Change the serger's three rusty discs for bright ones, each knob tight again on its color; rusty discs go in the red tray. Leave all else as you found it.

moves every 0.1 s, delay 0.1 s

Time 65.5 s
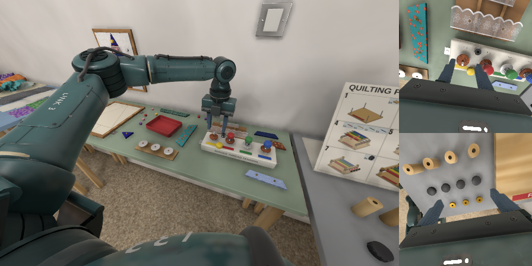C540 R636573255499600500594501465110e620514182 L517585355499600501593501464047e446526331 E521540

L500517500
L500509500
L500503500
hold
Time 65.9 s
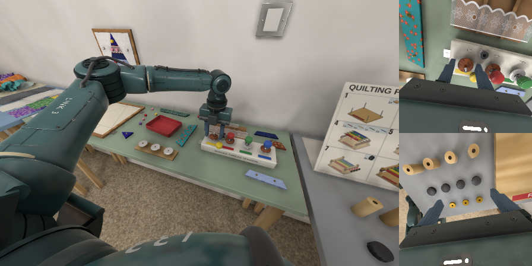C540 R636573255499600500594501465110e620514182 L516592355499600501593501464047e444530331 E521540

L500500500500500500479
hold
hold
hold
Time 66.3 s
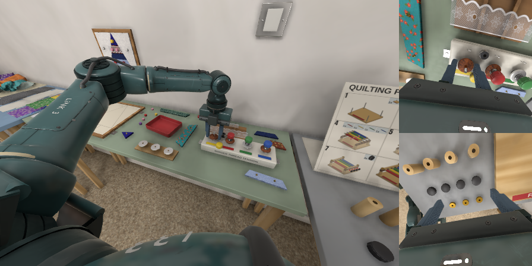C540 R636573255499600500594501465110e620514182 L516593355499600501593501464036e444530331 E521540

hold
hold
L500495500500501500500
L500489500500502500500
L500481500500503500500
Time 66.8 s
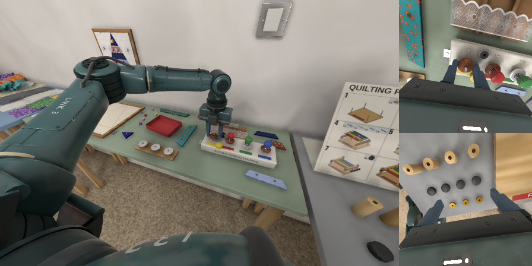C540 R636573255499600500594501465110e620514182 L516591354499600501593501463035e444530331 E521540

L497477502500503500500
L482481508500503500500
L464489517500503500500e471495495
L455497520500503500500e466498494
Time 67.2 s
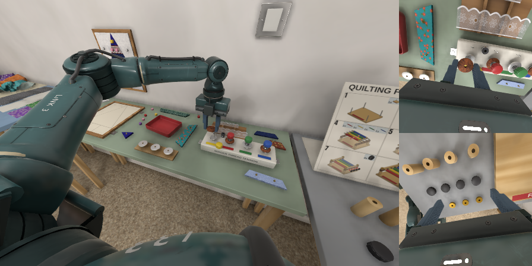C540 R636573255499600500594501465110e620514182 L510583357500600501591501459035e441527331 E521540

L453500521500503501500e466502493
L452502521500503501500e468505493
L453503521500502500500e468506491
L452505521500502500500e471506491
